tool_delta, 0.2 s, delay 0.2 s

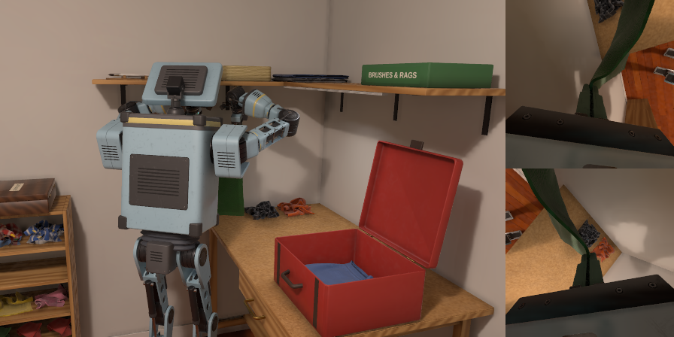R -57 277 2194, 10 90 43, 22 -44 87, 3. L -283 282 2249, 11 90 43, -21 44 -87, 3. Base. Camera 767, 0 21 98, 100 -2 0

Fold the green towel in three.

R503503487496499502498 L497494488503500501497 B500500500
